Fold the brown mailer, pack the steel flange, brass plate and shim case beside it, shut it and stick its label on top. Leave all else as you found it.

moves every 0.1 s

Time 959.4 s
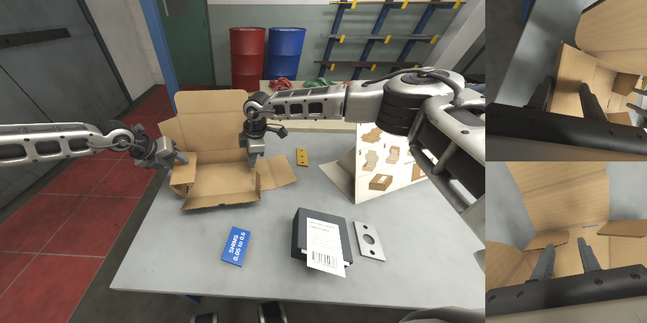C544 R506602356495599509515510402038e567528313 L444599350536583542588455513046e385528272 E492544

L477494498501500496500
R502507501 L485498499
L494500500
hold
hold
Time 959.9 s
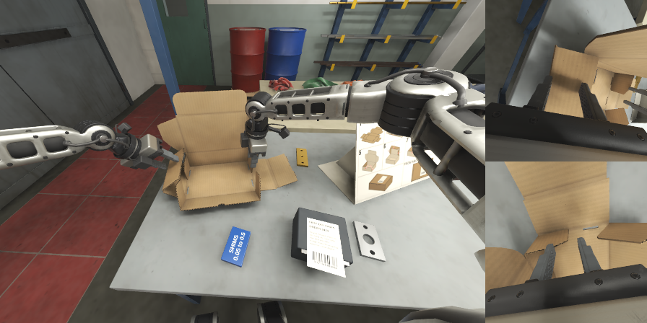C544 R507602356495599509515510402038e568528313 L437597349539581543587452513046e382529267 E492544

hold
hold
L501502502
hold
hold
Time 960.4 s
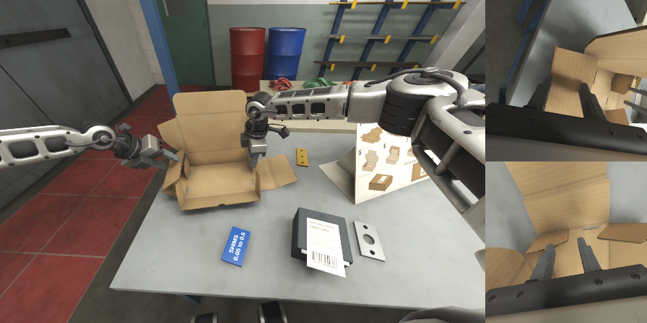C544 R507602356495599509515510402038e568528313 L437597350539582543587452513046e382530267 E492544

hold
R503506498494500498500
R504505494488500498510
R505504491485500497500
R505503489484500497516
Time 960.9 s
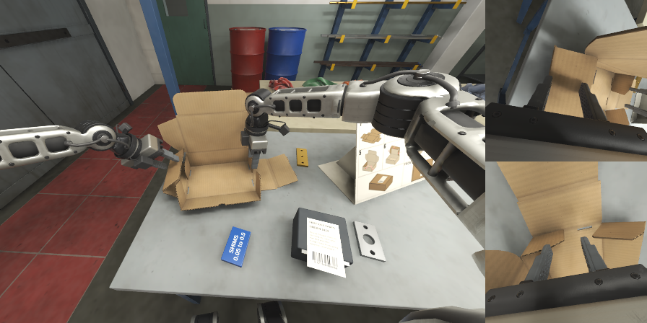C544 R508601355497600498515498401048e565529314 L437597350539582543587452513046e382530267 E492544

R505502488484500497500
R505503488484500497513
R505503488485500498500
R505504488487500498513
R504505487490500498500
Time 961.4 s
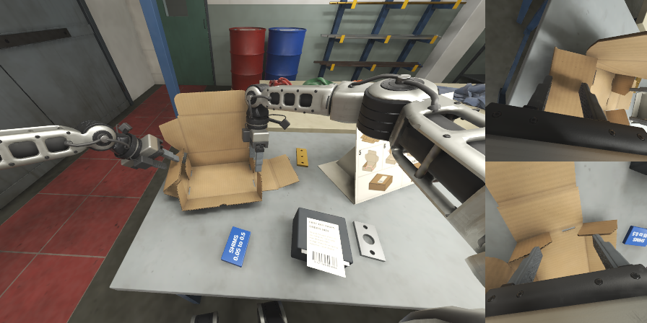C544 R509599350499597476515476404087e560531314 L437597350539581543587452513046e382530267 E492544

R504506488491500498512
R503507486493500498500
R503509488495500498511
R503509489
hold
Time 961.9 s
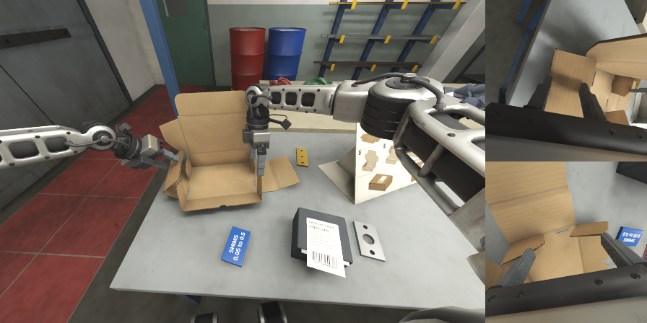C544 R510597346500596473514473405110e562531314 L437597350539581543587452513046e382530267 E492544

R502510494495500499500
hold
hold
R504513496500501499500 L493498500500500499500
R505517499505501500500 L488495500501500498500
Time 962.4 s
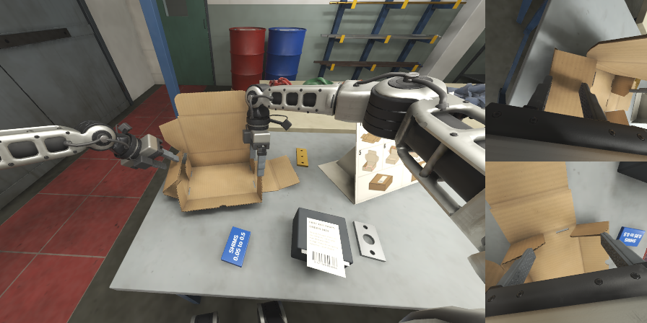C544 R510598346500597475514476404109e564530314 L437597349540581543586451513046e381530266 E492544

R504516504502501500500 L490496500
R503515510496501499476
R501517515497501499500
R501519514500500499460
R499522512509500501477
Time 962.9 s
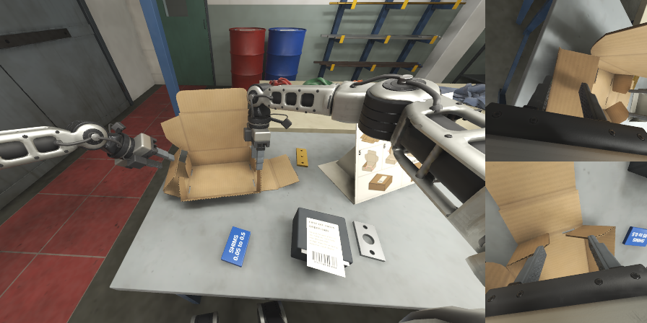C544 R510599351499597476514477404067e561532314 L434596349540580544586450512046e380530265 E492544

R498523511517500502485
R499524508520500502500
R500523504519500502491
R500524501518500502500e519499496
R500521499517499502489e516497496
